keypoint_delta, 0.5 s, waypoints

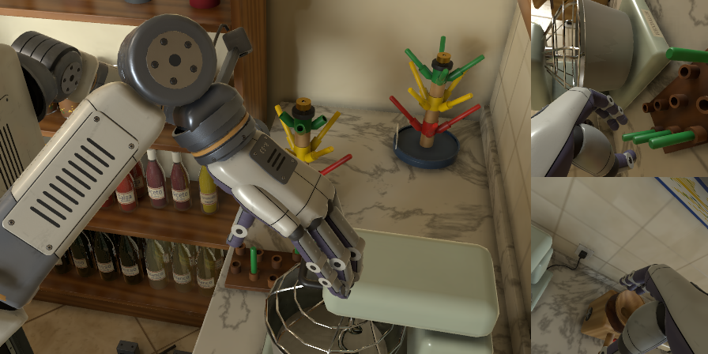R 21 414 393, 0 100 0, 93 0 -36, 96, tips 15 -12 123, 21 106 124, 4 106 125, -13 107 122, -28 104 102. L 81 839 868, 64 77 7, -11 0 99, 35, tips 15 -22 124, 24 -72 125, 6 -72 125, -10 -40 66, -21 -39 59. Base. Camera 969, -1 63 78, 100 1 0

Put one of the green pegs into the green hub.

R500500500 L509519501501500490499499508t500496500i500504500m500504500r500500500l500500500 B500500500
